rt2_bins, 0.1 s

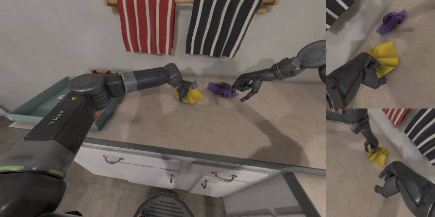R 515 -263 136, -11 14 -98, 77 64 0, 15, tips 15 26 124, 15 68 126, 6 43 74, -10 40 66, -21 39 59. L 617 -34 21, 3 -2 -100, -87 49 -3, 14, tips 15 -26 124, 16 -68 125, 6 -43 75, -9 -40 66, -21 -39 59. Base. Head 8 42. Camera 93 9 430, 71 10 -69, 14 -99 -1

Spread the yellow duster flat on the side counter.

0 128 128 128 128 128 128 216 128 128 128 128 128 128 128 128 128 128 128 128 128 128 128 128 128 127 128 128 128 217 128 128 128 128 128 128 128 128 128 128 128 128 128 128 128 128 128 128 128 128
